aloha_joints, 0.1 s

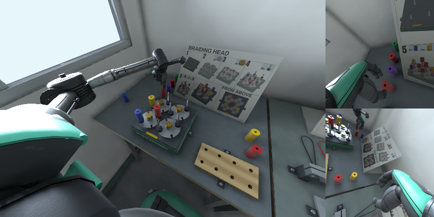R joints 91 68 -67 100 99 -71 -14, 537 -259 220, -1 0 -100, 70 71 -1, 37, tips 15 21 124, 24 73 125, 6 73 125, -10 40 66, -21 39 59. L joints 79 56 -71 90 44 -82 75, 615 356 92, 0 0 -100, -76 -65 0, 39, tips 15 -20 124, 24 -74 126, 7 -74 126, -10 -40 66, -22 -40 59. Torso joints 216. Base. Head 31 38. Camera 142 44 467, 57 41 -72, 51 -86 -8
[1.387, 0.985, -1.242, 1.579, 0.765, -1.425, 1.305, 0.40, 0.015, -0.020, 0.124, 0.024, -0.074, 0.126, 0.007, -0.074, 0.126, -0.010, -0.040, 0.066, -0.022, -0.040, 0.059, 1.589, 1.186, -1.164, 1.743, 1.721, -1.231, -0.249, 0.39, 0.015, 0.021, 0.124, 0.024, 0.073, 0.125, 0.006, 0.073, 0.125, -0.010, 0.040, 0.066, -0.021, 0.039, 0.059, 0.216, 0.000, 0.000, 0.000, 0.541, 0.664]

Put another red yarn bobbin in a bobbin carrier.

[1.383, 0.987, -1.243, 1.581, 0.763, -1.421, 1.308, 0.40, 0.015, -0.020, 0.124, 0.024, -0.074, 0.126, 0.007, -0.074, 0.126, -0.010, -0.040, 0.066, -0.021, -0.040, 0.059, 1.589, 1.186, -1.164, 1.743, 1.721, -1.231, -0.249, 0.39, 0.015, 0.021, 0.124, 0.024, 0.073, 0.125, 0.006, 0.073, 0.125, -0.010, 0.040, 0.065, -0.021, 0.039, 0.059, 0.216, 0.000, 0.000, 0.000, 0.541, 0.664]
